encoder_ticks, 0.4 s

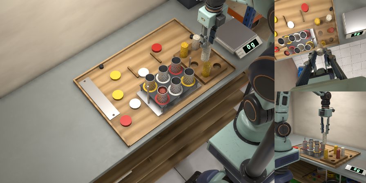R joints 21 2 5 116 -1 62 -15, 387 -105 264, 0 -1 -100, -1 -100 1, 34. Torso joints 403. Base. Camera -191 656 1286, 46 -32 -83, -62 -78 -5
2287,2070,2105,3366,2041,2756,1878,34,403,0,0,2048

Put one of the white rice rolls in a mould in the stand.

2189,2053,2188,3386,2046,2759,2056,32,403,0,0,2048
